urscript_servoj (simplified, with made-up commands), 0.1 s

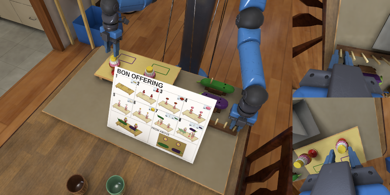R joints 8 1 111 0 -102 2, 468 -268 921, 17 -3 -98, -16 -99 0, 43. L joints 20 25 54 0 -79 -19, 538 381 781, 0 0 -100, 1 -100 0, 20. Torso joints 755. Base. Camera 1095 247 1595, -53 -29 -80, -44 90 -3
right: servoj([0.1331, 0.0178, 1.9335, -0.0036, -1.7741, 0.0314])
right: rq_move(137)
left: servoj([0.3455, 0.4290, 0.9383, 0.0001, -1.3723, -0.3377])
left: rq_move(202)
set_torso([0.755])
set_base([0.000, 0.000, 0.0000])

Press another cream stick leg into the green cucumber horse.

left: servoj([0.3456, 0.4295, 0.9365, 0.0001, -1.3697, -0.3379])
